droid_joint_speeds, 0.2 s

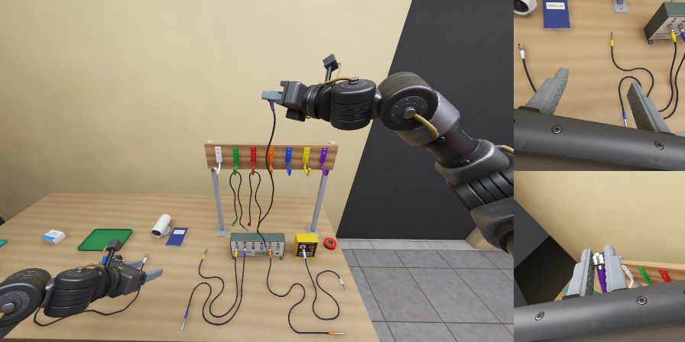R joints 92 30 -55 104 -44 -27 -55, 655 -33 699, 73 68 -6, 62 -69 -37, 14. L joints 7 55 -11 126 -57 -38 -94, 492 348 209, 67 -23 -71, -33 -95 0, 75. Torso joints 870. Base. Head 0 31. Camera 140 0 789, 85 0 -52, 0 -100 0

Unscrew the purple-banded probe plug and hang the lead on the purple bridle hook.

[0.15, 0.06, 0.13, -0.15, -0.01, 0.04, 0.05, 1.00, 0.00, 0.00, 0.00, 0.00, 0.00, 0.00, 0.00, 0.32, 0.000, 0.000, 0.000, 0.00, 0.00, 0.00]
